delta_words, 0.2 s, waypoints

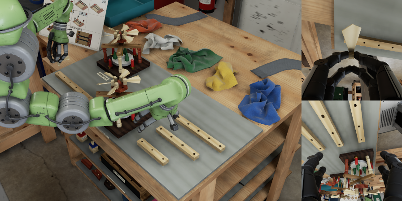R -3 862 928, -23 87 44, -88 0 -47, 124, tips 19 -70 147, 18 70 147, -18 70 146, -18 -70 146. L -467 911 1396, -24 92 -30, 78 0 -62, 5, tips 18 9 146, 18 -12 146, -18 -4 146, -18 5 145. Base. Camera 1885, -2 64 77, 100 2 0

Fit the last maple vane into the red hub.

R right 0 open 1t500500500i500500500m500500500r500500500 L right 23 up 27 near 11 ccw 17 close 5t500476486i500535478m500534475r500466476 B500500500
